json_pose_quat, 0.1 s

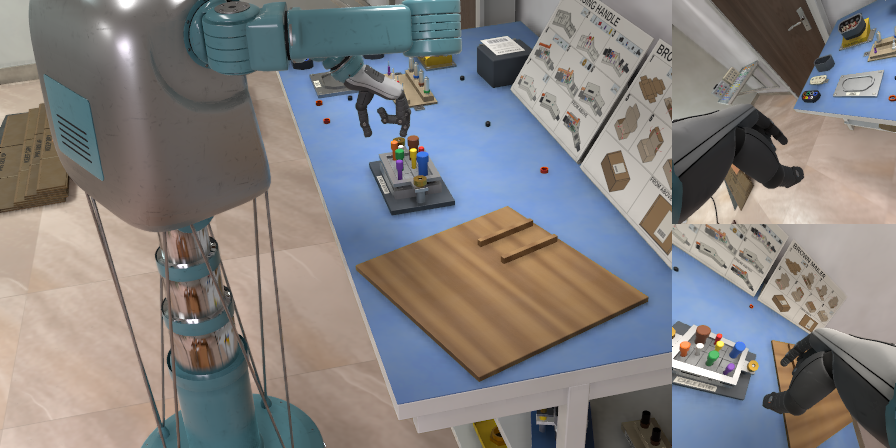R 351 -216 183, 1 0 -100, 66 -75 0, 33, tips 14 13 124, 16 80 126, 6 43 74. L 378 499 247, 0 0 -100, -87 -50 0, 26, tips 15 -18 124, 15 -75 125, 7 -43 74. Base. Camera -668 -1409 949, 51 69 -52, 77 -63 -8
{"right": {"position": [0.351, -0.216, 0.183], "rotation": [0.000, -0.936, -0.352, -0.003], "gripper": 0.033, "thumb": [0.014, 0.013, 0.124], "index": [0.016, 0.080, 0.126], "middle": [0.006, 0.043, 0.074]}, "left": {"position": [0.378, 0.499, 0.247], "rotation": [0.001, 0.865, -0.501, 0.001], "gripper": 0.026, "thumb": [0.015, -0.018, 0.124], "index": [0.015, -0.075, 0.125], "middle": [0.007, -0.043, 0.074]}, "base": [0.000, 0.000, 0.000]}

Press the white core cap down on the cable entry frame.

{"right": {"position": [0.339, -0.234, 0.197], "rotation": [0.000, -0.936, -0.351, 0.000], "gripper": 0.034, "thumb": [0.015, 0.012, 0.124], "index": [0.015, 0.080, 0.126]}, "left": {"position": [0.378, 0.498, 0.248], "rotation": [0.000, 0.866, -0.501, 0.000]}}
